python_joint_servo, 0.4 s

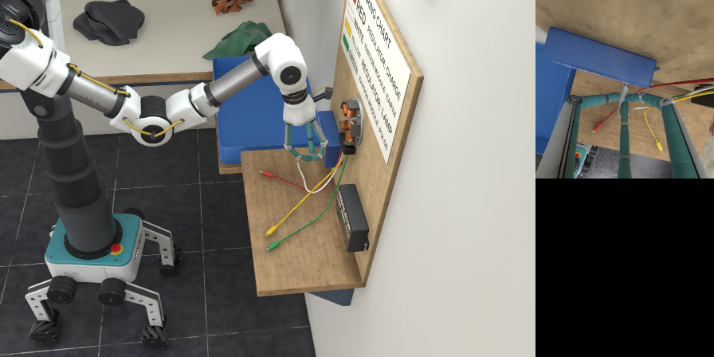R joints 44 -8 -9 80 -1 -108 107, 709 -134 954, 27 3 -96, -8 -100 -5, 6, tips 0 -16 199, 6 3 197, -5 2 198. Torso joints 426. Base. Camera 604 -1173 1944, 0 69 -72, 100 4 3
arm.servo_j([0.775, -0.137, -0.164, 1.388, -0.013, -1.890, 1.862])
arm.gripper.move(0.006)
arm.move_thumb(0.000, -0.016, 0.199)
arm.move_index(0.006, 0.003, 0.197)
arm.move_middle(-0.005, 0.002, 0.198)
torso.move(0.426)
base.move(0.000, 0.000, 0.000)

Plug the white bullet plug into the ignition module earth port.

arm.servo_j([0.802, -0.133, -0.162, 1.340, -0.006, -1.859, 1.864])
arm.gripper.move(0.016)
arm.move_thumb(0.000, 0.009, 0.189)
arm.move_index(-0.001, -0.013, 0.191)
arm.move_middle(0.008, -0.018, 0.188)
